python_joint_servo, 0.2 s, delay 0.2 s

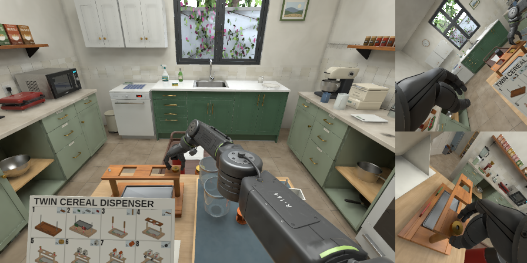R joints 83 17 -84 13 118 -66 -65, 710 -241 189, 0 0 -100, 62 78 0, 40, tips 13 13 104, 20 66 106, 6 66 105, -8 34 55, -18 33 50. L joints 115 73 -92 96 102 -52 -9, 572 331 455, 36 -11 -93, -79 50 -36, 16, tips 13 -25 105, 20 -53 105, 5 -54 106, -8 -34 55, -18 -33 50. Torso joints 851. Base. Head -28 27. Camera 136 -41 670, 78 -41 -46, -47 -88 0
right.servo_j([1.452, 0.301, -1.470, 0.221, 2.065, -1.146, -1.136])
right.gripper.move(0.040)
right.move_thumb(0.013, 0.013, 0.104)
right.move_index(0.020, 0.066, 0.106)
right.move_middle(0.006, 0.066, 0.105)
right.move_ring(-0.008, 0.034, 0.055)
right.move_little(-0.018, 0.033, 0.050)
left.servo_j([2.008, 1.276, -1.613, 1.680, 1.784, -0.906, -0.152])
left.gripper.move(0.016)
left.move_thumb(0.013, -0.025, 0.105)
left.move_index(0.020, -0.053, 0.105)
left.move_middle(0.005, -0.054, 0.106)
left.move_ring(-0.008, -0.034, 0.055)
left.move_little(-0.018, -0.033, 0.050)
torso.move(0.851)
base.move(0.000, 0.000, 0.000)
head.move(-0.485, 0.476)

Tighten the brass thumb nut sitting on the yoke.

right.servo_j([1.443, 0.288, -1.465, 0.196, 2.067, -1.146, -1.151])
right.move_little(-0.018, 0.032, 0.050)
left.gripper.move(0.017)
left.move_thumb(0.013, -0.024, 0.105)
left.move_middle(0.005, -0.053, 0.106)
